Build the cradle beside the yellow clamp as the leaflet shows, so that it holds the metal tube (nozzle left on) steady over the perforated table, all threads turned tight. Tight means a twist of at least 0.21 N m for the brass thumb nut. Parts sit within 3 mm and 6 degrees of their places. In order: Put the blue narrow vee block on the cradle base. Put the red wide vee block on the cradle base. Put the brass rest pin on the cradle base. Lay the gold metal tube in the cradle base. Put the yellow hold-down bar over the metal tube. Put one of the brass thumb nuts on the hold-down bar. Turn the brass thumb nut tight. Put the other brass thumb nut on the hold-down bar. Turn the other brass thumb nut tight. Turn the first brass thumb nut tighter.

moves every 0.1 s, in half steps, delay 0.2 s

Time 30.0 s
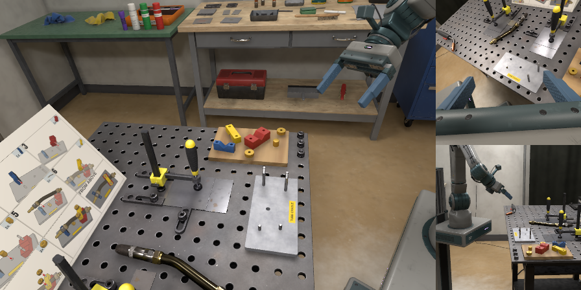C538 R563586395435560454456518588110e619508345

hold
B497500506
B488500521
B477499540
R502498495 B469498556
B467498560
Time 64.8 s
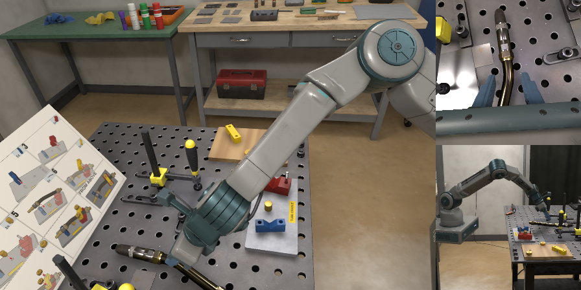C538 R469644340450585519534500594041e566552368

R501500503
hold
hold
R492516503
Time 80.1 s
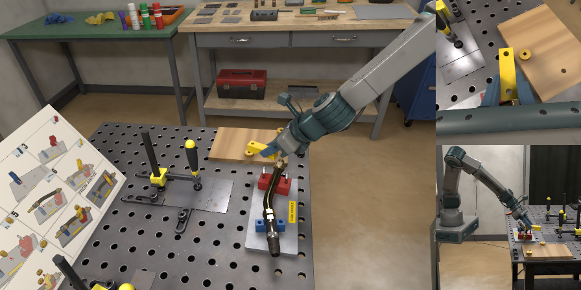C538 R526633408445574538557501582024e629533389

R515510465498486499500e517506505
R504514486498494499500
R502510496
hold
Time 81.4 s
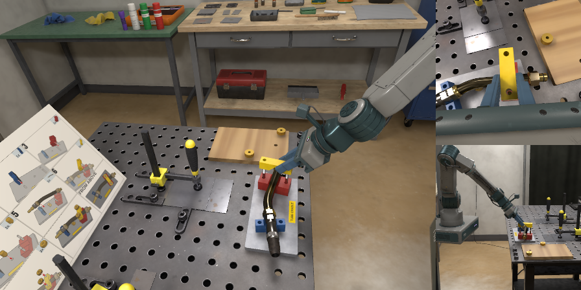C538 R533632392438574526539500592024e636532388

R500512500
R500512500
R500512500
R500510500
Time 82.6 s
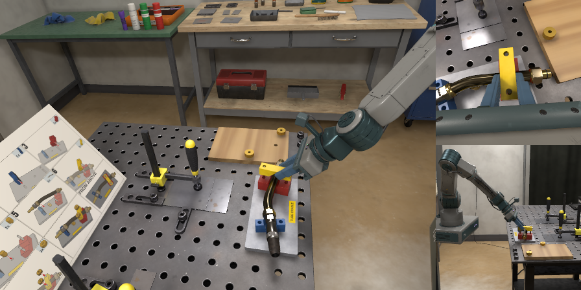C538 R533638392438574526539500592024e635538394

R497498497
R501500498
R505500502
R501500503
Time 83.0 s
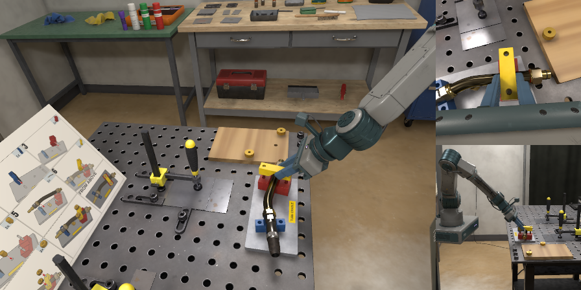C538 R533638392438574527539500592024e634537393

R495500502
R498500499
R504500495
R503504497
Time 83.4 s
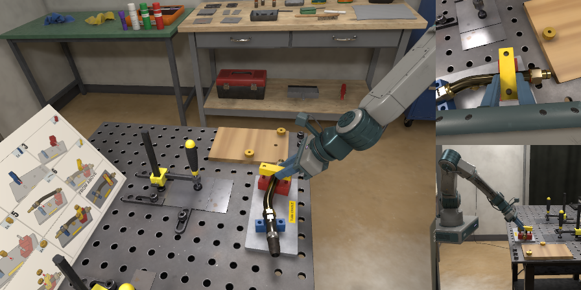C538 R533638392438574526539500592024e634538394

R499508502
R499512502
R499516502
R499500502
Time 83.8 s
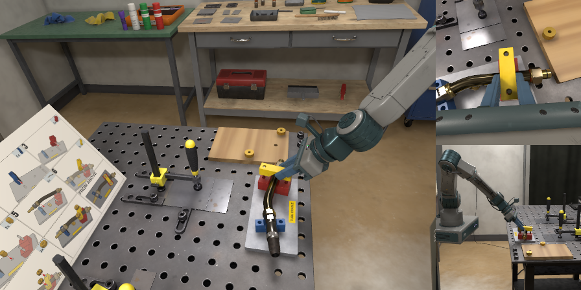C538 R533638392438574527539500592024e635538394

hold
hold
hold
hold
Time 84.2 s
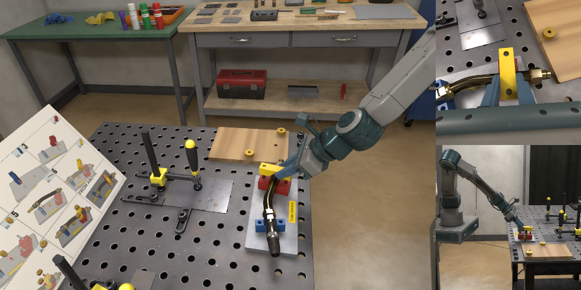C538 R533638392438574526539500592024e635538394

hold
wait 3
R498500499501498498500
R497502497
R499502497
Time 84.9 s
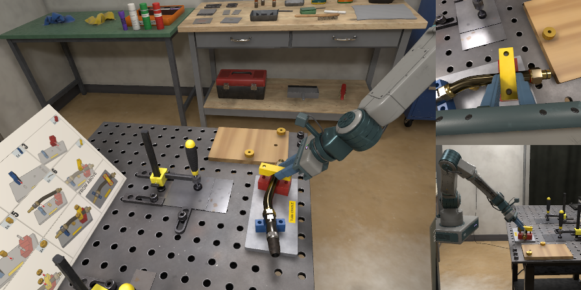C538 R533638392438574527539500592024e635538394

R506502501
R504500502
R497500503
R497500501
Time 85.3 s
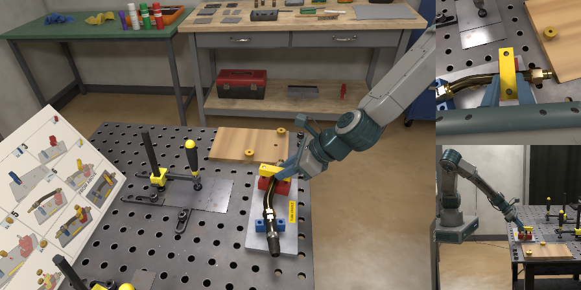C538 R533639392438574526538499592024e634537394

R502498496
R503500497
R503500503
R500500504
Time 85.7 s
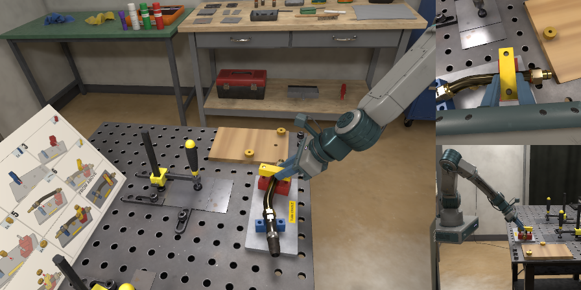C538 R533639392438574526538499592024e634537394

R497500501
R496500498
R501500498
R507500499
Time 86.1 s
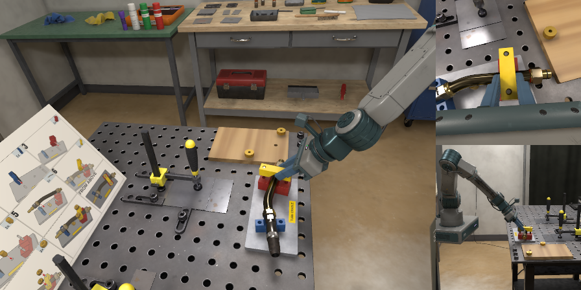C538 R533639392438574526538500592024e634538394

R504502502
R499506502
R498510499
R498510499
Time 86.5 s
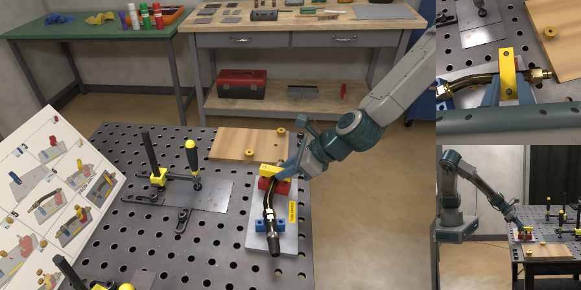C538 R533639392438574526538499592024e635538394

R500510500
R502510501
R500512500
R500510500
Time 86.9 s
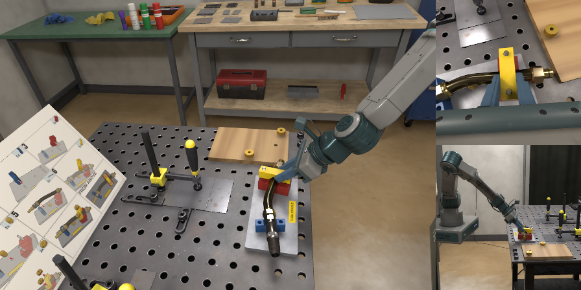C538 R533641392438574526538499592024e633540396

hold
R500504500500500500500
hold
hold
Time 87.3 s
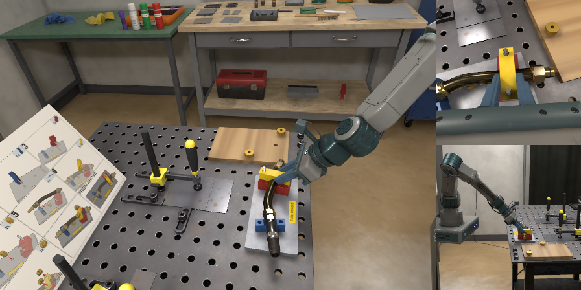C538 R533643392438574526539499592024e633542398

R500500500500500500500
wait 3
R500500500500500500512
hold
hold
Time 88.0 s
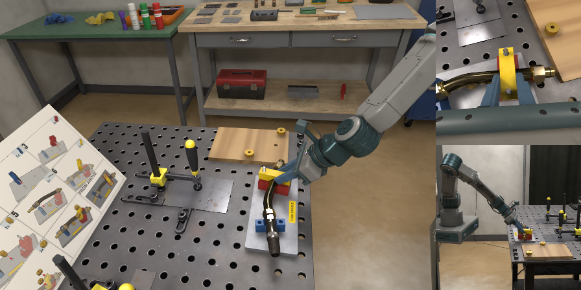C538 R533643392438573526539500592024e634542398

hold
R503498499
R514484493
R526468490499500497511
R531446499501496494500
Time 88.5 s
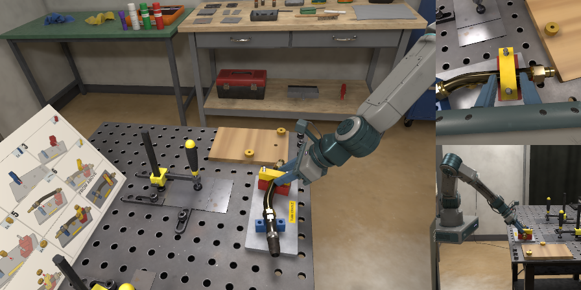C538 R533642392438573526539500592036e634542398

R523434512500494491500
R512452518500492491500
R502480521500492491500
R501500522499494493500
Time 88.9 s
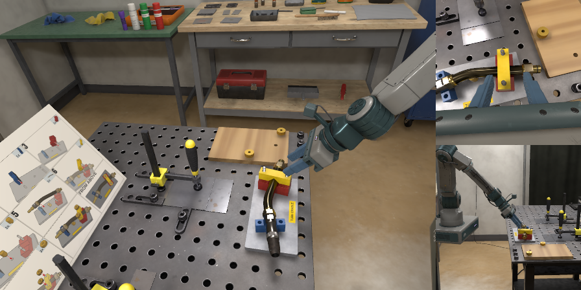C538 R539631393440576525536498593047e638528383

R504504521499494493500
R504500519499494493500
R500500520499492493500
R498502519501492494500
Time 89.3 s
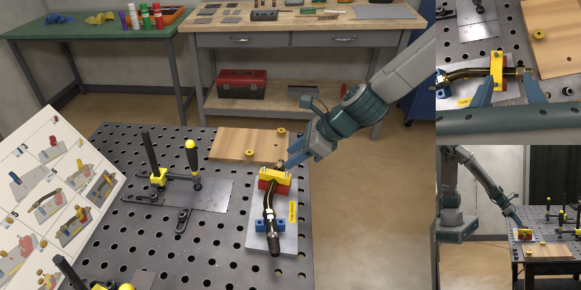C538 R539631397443580521531497595047e633520372

R499496522501494494500
R502490534500492491500
R503490547500486485500
R508500561501482478500
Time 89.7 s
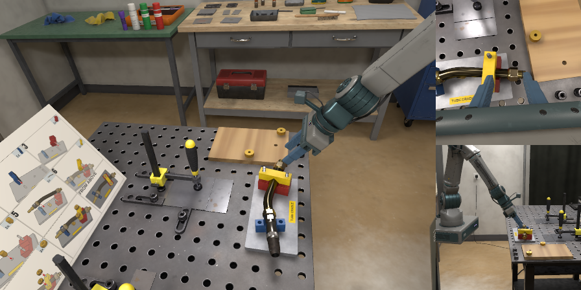C538 R539631401446582518526496596047e621516360

R511506575500478476500
R512504582500476471500
R512504586500474470500
R511502588500474470500
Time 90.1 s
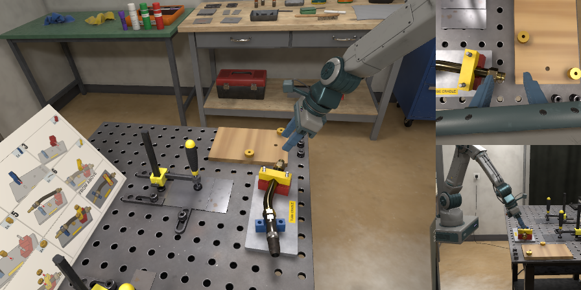C538 R540630415457590511510493599047e610517358

R512502586500474471500
R512502586500474471500
R512502586500474471500
R509504587500474471500
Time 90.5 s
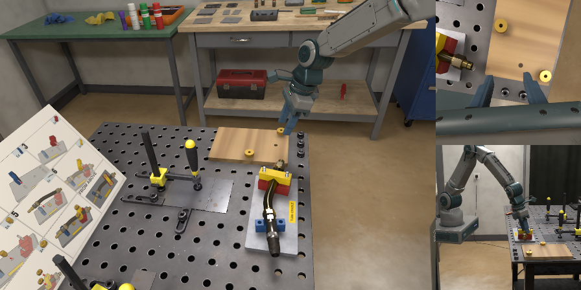C538 R543631433476597504490494599047e600525367

R508518580500476471500
R509536569500480476500
R504546545500486485500
R504544521
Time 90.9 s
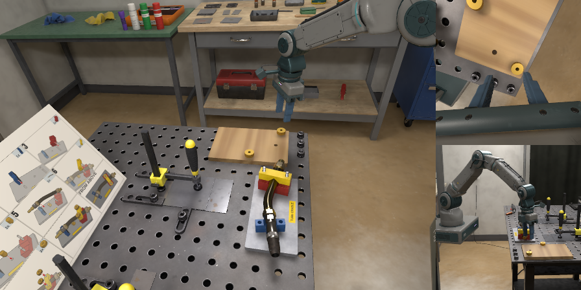C538 R545632448493600500473498596047e590538379

R500526504
hold
hold
hold
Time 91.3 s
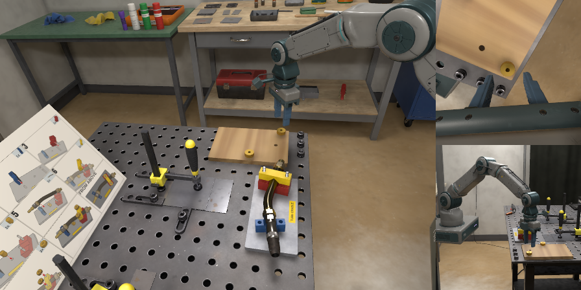C538 R545640454500600500467500594047e586546384

R501518498
R501536498
R500548500
R500544500
R500534500
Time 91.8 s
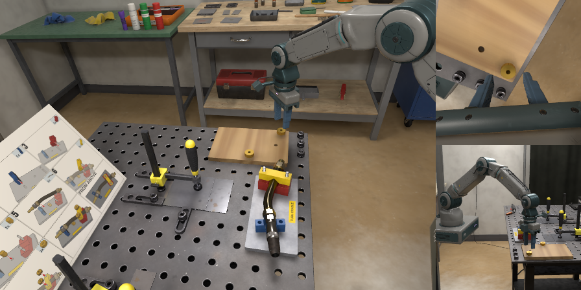C538 R545644454500600500467500594047e586547385

R500524500
R500512500
hold
hold
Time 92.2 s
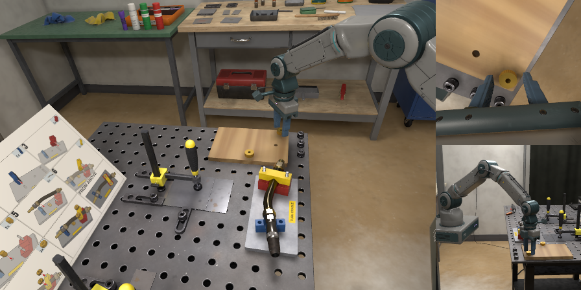C538 R545651454500600500467500594047e584550387

R500500500500500500460
R500500500500500500460
R500500500500500500460
hold
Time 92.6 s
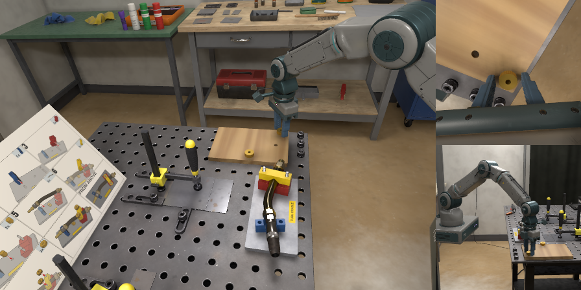C538 R545652454500600500467500594028e584550387

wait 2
R500478496500496500500
R499460488500492500500
R496458474500480500500
R495476461500470500500
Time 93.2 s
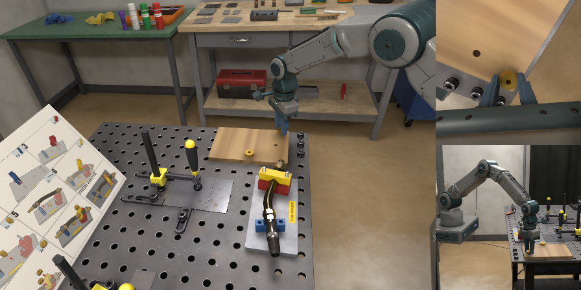C538 R545649454500600500465500594028e585550386

R494484454500462500500
R494486449500460500500
R494486449501460498500
R494486449499460497500
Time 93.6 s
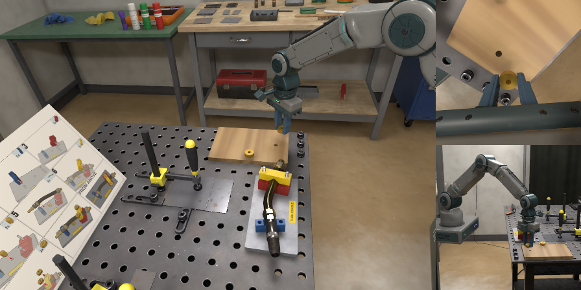C538 R544645447500600500449500586028e587543382

R494486449498460499500
R494486449500460500500
R496486450500462500500
R494486449500462500500
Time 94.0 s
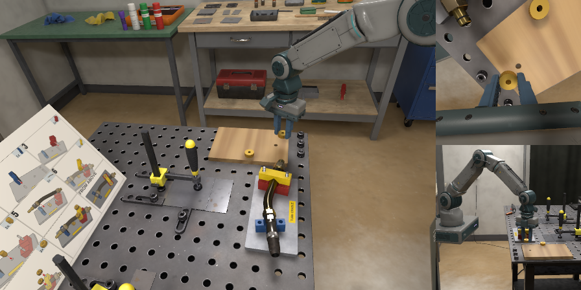C538 R543641435500600500424500565028e589536376

R494488449500460500500e519476482
R494488449498460499500
R494486449498460499500
R494486449500460500500
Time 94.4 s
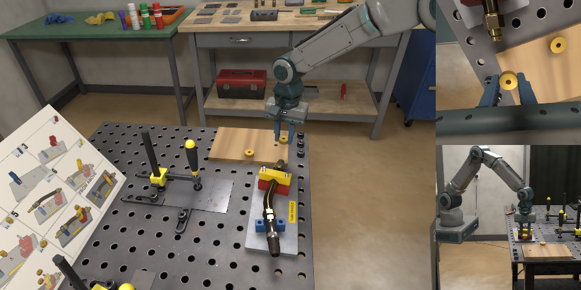C538 R542639424500600501408500540028e592531371

R494486449500460500500
R496486450500462500500
R494488449500462500500
R494486449501460498500
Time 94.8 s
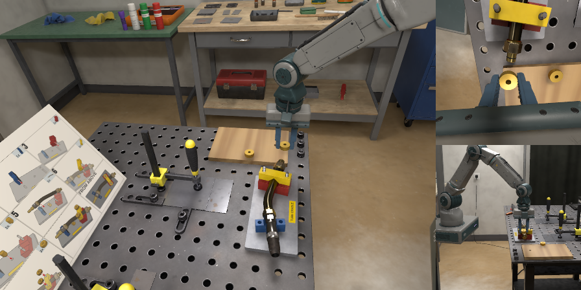C538 R541636414500600500401500512028e595527367

R494486449501460498500
R494486449498460499500
R494486449498460499500
R495486452500462500500
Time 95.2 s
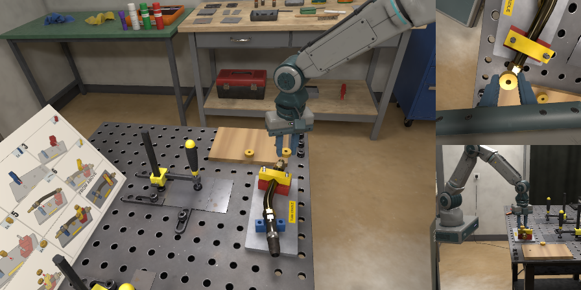C538 R539633403500600501401500484028e598523362

R495488452500464500500
R495492456500466500500
R498506471500476500500
R497518483500486500500
